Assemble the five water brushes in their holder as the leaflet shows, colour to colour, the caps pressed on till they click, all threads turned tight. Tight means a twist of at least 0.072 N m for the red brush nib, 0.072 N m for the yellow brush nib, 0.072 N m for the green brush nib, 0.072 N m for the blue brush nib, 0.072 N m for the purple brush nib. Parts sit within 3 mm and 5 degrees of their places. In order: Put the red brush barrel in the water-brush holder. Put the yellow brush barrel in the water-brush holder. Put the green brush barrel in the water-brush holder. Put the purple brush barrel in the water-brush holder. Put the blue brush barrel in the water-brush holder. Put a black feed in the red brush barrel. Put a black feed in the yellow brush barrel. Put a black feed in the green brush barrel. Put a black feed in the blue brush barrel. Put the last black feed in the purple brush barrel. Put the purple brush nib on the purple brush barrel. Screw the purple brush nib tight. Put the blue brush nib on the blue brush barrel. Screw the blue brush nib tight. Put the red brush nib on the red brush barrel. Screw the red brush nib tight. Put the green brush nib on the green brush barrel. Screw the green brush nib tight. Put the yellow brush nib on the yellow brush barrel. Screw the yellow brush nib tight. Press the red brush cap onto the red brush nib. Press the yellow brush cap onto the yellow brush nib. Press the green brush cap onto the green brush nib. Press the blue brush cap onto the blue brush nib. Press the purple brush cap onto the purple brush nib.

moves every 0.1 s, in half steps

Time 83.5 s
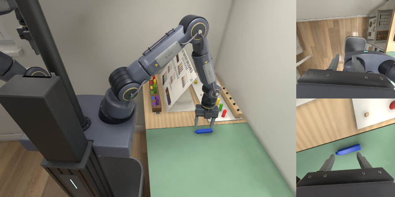C543 R572690396498598482599499487071e541560407 L369598438500600500600500491041e336535367

R487490495533552491500
R486494497528554489500
R485496499524558488500
R483498500520564486500
R483500500519566484500
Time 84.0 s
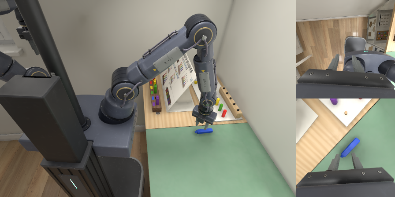C543 R569688395509599510576500435038e541555387 L369598437500600500600500491041e336535367

R483500500518566481500
R484496496514564480500
R486492497510560478500
R490492498510552480500
R496492499507540481500e503528441
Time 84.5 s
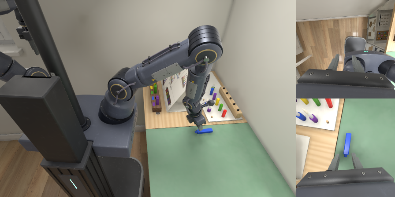C543 R565687394533594510529500404038e540558364 L369598437500600500600500491041e336535367

R500500500504530484500e508532460
R504512500502522488500
R504514500502514494500
R504508501501508498500
hold
